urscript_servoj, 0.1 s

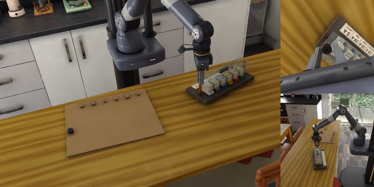R joints -19 47 69 0 63 129, 565 176 109, 0 0 -100, -94 33 0, 32. Torso joints 548. Base. Camera 1523 -341 823, -79 20 -58, 30 95 -9
servoj([-0.3357, 0.8269, 1.2122, -0.0023, 1.1017, 2.2472])
rq_move(181)
set_torso([0.548])
set_base([0.000, 0.000, 0.0000])

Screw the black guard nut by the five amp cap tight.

servoj([-0.3349, 0.8278, 1.2122, -0.0028, 1.1006, 1.7732])
set_base([0.000, 0.000, 0.0002])
